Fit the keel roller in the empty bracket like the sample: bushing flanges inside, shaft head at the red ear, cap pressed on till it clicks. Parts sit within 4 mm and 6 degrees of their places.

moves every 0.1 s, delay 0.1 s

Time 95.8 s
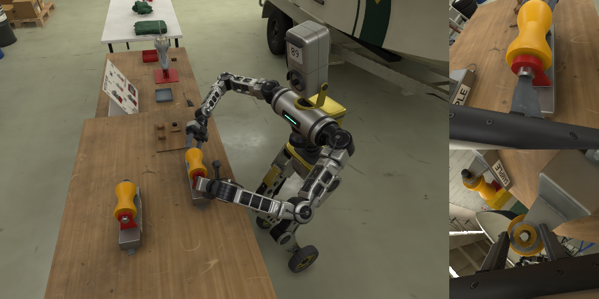C540 R465708498482527405556582513048e503684615 L475708453452554570584550520000e568708419

R498499511503499502500
R494499526509498504496
R491500536514498505500
R489501537516498506500
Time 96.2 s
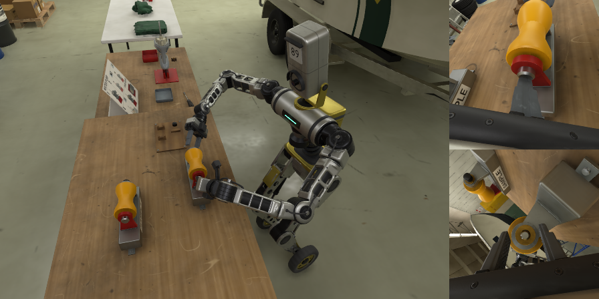C540 R463708505482535408553582521044e506682618 L475708453452554570584550520000e568708419

R488503537517498507500
R488505536518498507500
R488505535518498507500
R488504535518498507500
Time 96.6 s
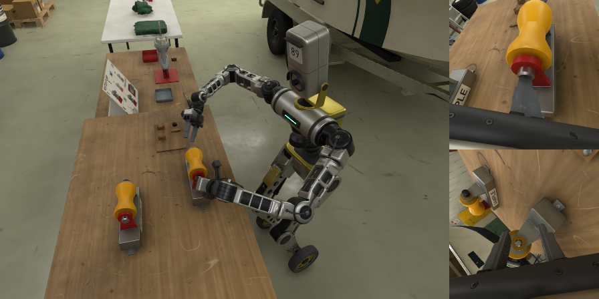C540 R459709521481556419544579544044e511677624 L475708453452554570584550520000e568708419

R488504535518498507500
R488504535518498507500
R488504535518497506500
R487503536517497506500
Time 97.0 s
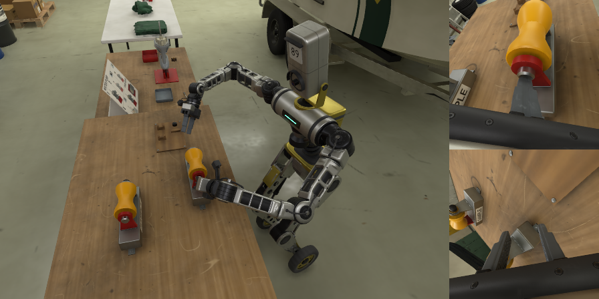C540 R454711536477573436534568565044e514674626 L475708453452554570584550520000e568708419

R487503536517498507500
R488503536518498507500
R488503536518498507500
R487502536518498507500
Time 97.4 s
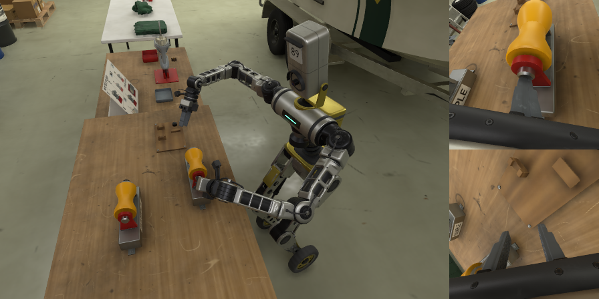C540 R449712552471585456525551582044e515673627 L475708453452554570584550520000e568708419

R487502536518498507500
R488502536518498507500
R488502536518498507500
R488502535517498507500
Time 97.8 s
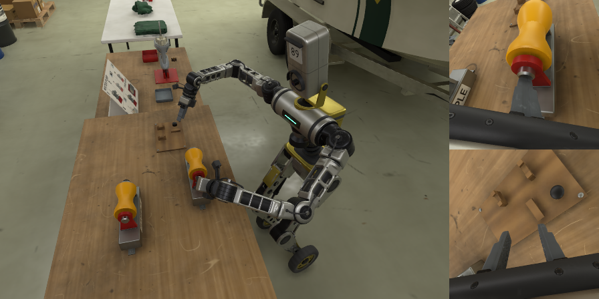C540 R443713568463590478518530594044e516672628 L475708453452554570584550520000e568708419

R487509531517498507500
R487518525517498507500
R489523515514498506500
R493523507510498504500
